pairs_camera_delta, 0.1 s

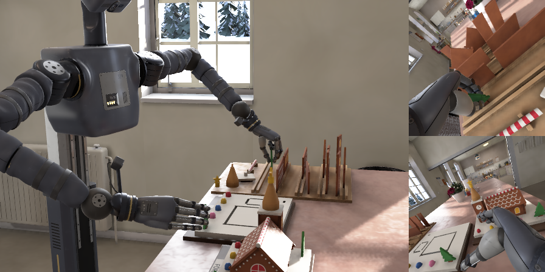R -45 185 1280, 58 27 77, 81 -9 -58, 96, tips 15 -12 123, 21 106 124, 4 106 125, -13 107 122, -28 104 102. L 258 88 2002, 13 98 17, -93 6 37, 5, tips 15 -36 125, 24 -59 126, 6 -54 126, -10 -40 66, -21 -40 59. Base. Camera 1480, -2 -98 -22

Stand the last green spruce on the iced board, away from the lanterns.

R: position x=+0 y=+0 z=+0 index index_x=+0 index_y=+0 index_z=+0 ring ring_x=+0 ring_y=+0 ring_z=+0 | L: position x=+0 y=+0 z=+0 grip=-5 thumb thumb_x=+0 thumb_y=-3 thumb_z=-1 index index_x=+0 index_y=+1 index_z=+0 middle middle_x=+0 middle_y=+1 middle_z=-1 ring ring_x=+0 ring_y=+0 ring_z=+0 little little_x=+0 little_y=+0 little_z=+0 | base forward=+0 left=+0 turn_left=+0.0
